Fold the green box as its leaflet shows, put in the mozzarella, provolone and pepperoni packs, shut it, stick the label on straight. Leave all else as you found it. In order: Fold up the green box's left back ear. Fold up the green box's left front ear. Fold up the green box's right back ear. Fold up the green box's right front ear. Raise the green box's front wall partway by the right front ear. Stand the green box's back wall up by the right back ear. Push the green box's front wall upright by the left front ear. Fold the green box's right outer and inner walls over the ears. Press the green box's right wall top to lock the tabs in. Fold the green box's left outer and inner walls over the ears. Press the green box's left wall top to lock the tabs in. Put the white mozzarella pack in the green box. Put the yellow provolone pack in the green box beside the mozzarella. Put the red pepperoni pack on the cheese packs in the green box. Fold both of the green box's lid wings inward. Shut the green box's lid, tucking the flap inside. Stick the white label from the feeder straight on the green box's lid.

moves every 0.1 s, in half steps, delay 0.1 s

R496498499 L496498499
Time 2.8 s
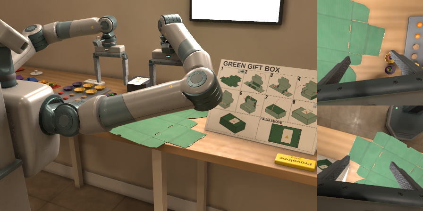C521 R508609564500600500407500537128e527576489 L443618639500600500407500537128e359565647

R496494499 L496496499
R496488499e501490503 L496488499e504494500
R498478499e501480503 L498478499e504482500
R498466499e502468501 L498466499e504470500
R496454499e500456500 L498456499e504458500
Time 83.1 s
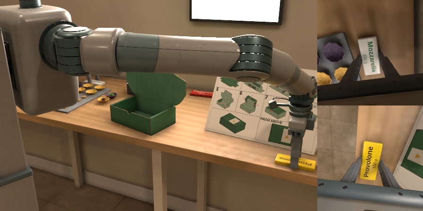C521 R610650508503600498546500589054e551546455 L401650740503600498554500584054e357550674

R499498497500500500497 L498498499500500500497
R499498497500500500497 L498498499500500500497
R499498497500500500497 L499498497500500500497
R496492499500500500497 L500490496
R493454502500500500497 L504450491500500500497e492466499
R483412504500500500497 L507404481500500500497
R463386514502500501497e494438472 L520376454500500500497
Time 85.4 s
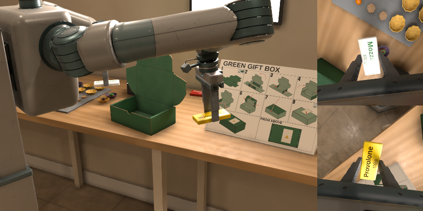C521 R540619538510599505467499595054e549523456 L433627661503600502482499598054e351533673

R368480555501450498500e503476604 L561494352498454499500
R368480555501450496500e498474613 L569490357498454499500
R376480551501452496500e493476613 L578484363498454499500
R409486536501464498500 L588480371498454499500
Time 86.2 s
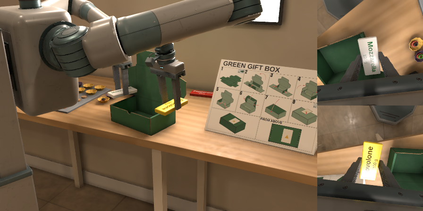C521 R508614552510599509431500572054e549517483 L457623619502600503436499577054e397529671

R499498497500500500497 L566576455498478499500
R498498499500500500497 L538620485
R496498500500500500497 L517636500499496497497
R496498500500500500497 L501620503501498498497
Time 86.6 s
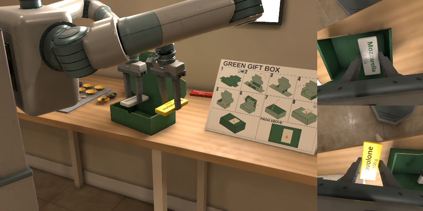C521 R508614552510599510431500572054e549517483 L470632608501600503425499566054e415534665

R496498500500500500497 L497590501501500498514e510560497
R498498499500500500497 L496552500
R498496499500500500497
R498496499500500500497
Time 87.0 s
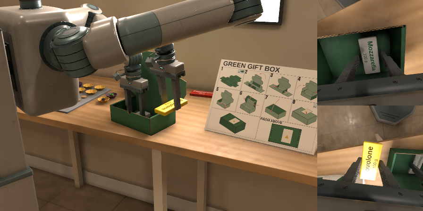C521 R508614552510599509430500572054e549517483 L471648608502600502424500566068e418546664

hold
R498498499501500498497
R498498499501500498497
R499498497500500500497
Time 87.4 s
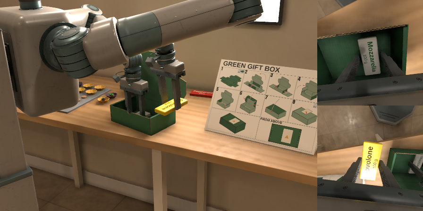C521 R508614552510599509431500572054e549517483 L471649608502600503425500566068e418546664

R499498497500500500497
hold
hold
hold
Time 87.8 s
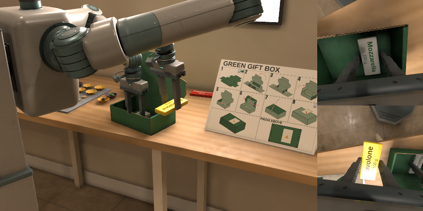C521 R508614552510599510430500572054e549517483 L471649608502600503425500566068e418546664

R496498500500500500497
R496498500500500500497 L497500501
R497498501500500500497
R497498501500500500497
R498498499500500500497
hold
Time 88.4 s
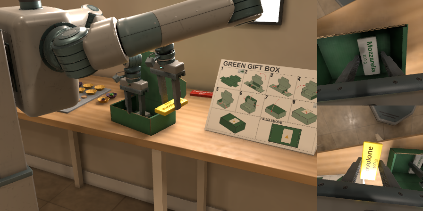C521 R508614552510599509430500572054e549517483 L470650609502600503425500566068e418546664

hold
L495454496
R493498506 L493412495
R474504539499498502500 L491376496e480418507
R449510577497496503497 L481368499e469410509
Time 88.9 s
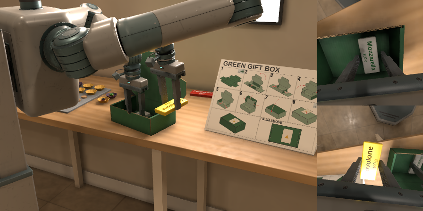C521 R508614553510599509430500572054e549517483 L470645609502600503425500566068e417543665

R432514607494494504497 L459378519503500499500
R423518623493492506497e463512659 L436398540503502497500
R421516628493492506497 L411428558503504497500
R420518626495492507497 L398450570504506495500
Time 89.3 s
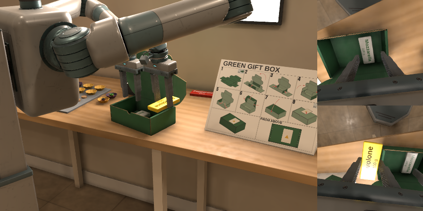C521 R500617567508599507429501570054e546518503 L465625611503600504425500566068e409530667

R423524623495492507500 L390468576506508496500
R432536616495492507500 L389476578506508496500e338496526
R457570591e459562596 L389480578506506496500e331500517
R484602560e475580565 L392480581506506496500
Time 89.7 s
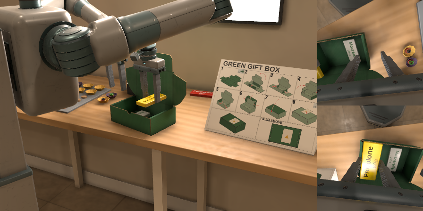C521 R488621587504600503426501567054e538523525 L449618623506600506427500569068e385526673

R499626530e486590542 L396478587506506496500
R505632508e492594527 L405480588506506496500
R504612500 L432486566505504498500
R501582496503500499514
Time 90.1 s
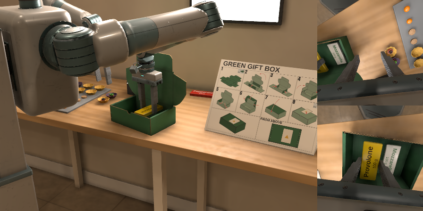C521 R486639595502600502425501566054e534535535 L432615637510599508430501571068e355528673

R501546496 L487494512
hold
R501508496500500500500
hold
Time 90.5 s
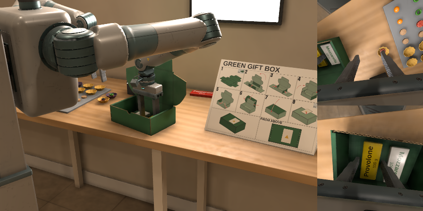C521 R486649595503600503425500566068e534543536 L427614642510599509431500572068e346530672

hold
hold
hold
hold
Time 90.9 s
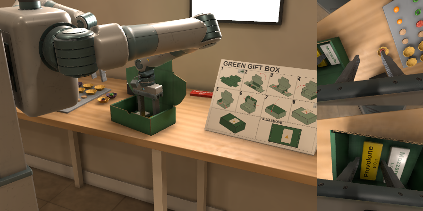C521 R486650595503600502425500566068e533543536 L427614642510599510430500572068e346530672

hold
hold
R501498496 L500498496
R502498494 L501498496
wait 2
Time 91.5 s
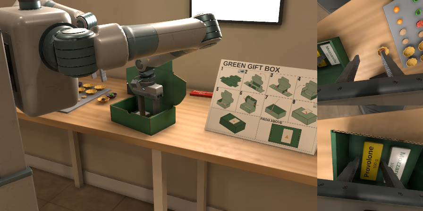C521 R486650595503600502425500566068e534543536 L428614642510599510430500572068e346530672

hold
hold
R497462497 L524498539
R496426494 L548496582
R496396494 L568496618e528492506
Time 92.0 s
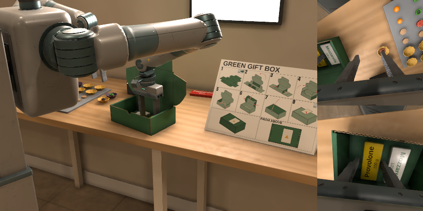C521 R486649595503600502425500566068e534543536 L428614643510599510430500572068e347530672

R495388492 L574496631e540488507
R495384492 L575498635
R495390492 L574498637
R497418492 L576498638
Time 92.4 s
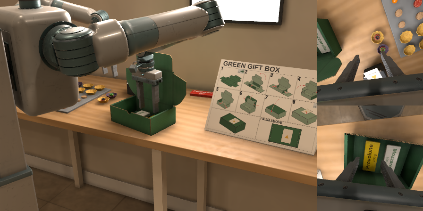C521 R485632594503600503425500566068e535531533 L440614663509599509431500572068e352529673

L572496630
L554496595e554498505
L531496553
L512496519
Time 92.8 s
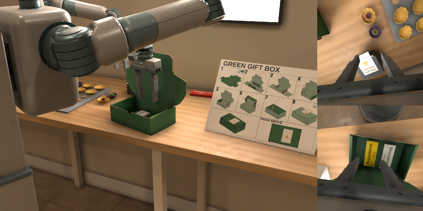C521 R485622593503600503425500566068e535524531 L451614683509599509430500572068e361529674

hold
hold
hold
B502496495
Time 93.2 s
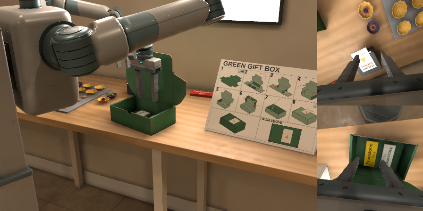C521 R485622593503600503425500566068e535524531 L452614686510599509431500572068e363528674

B507486482
B514471466
B520459452
B523453445
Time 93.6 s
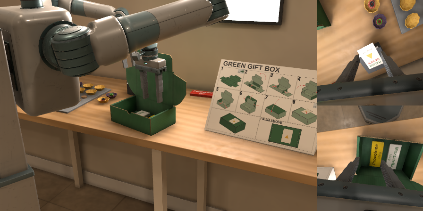C521 R493622587504600502428502570068e542524521 L465615681511599508434501575068e377528673

B522454446
B518462456
B511476471
hold
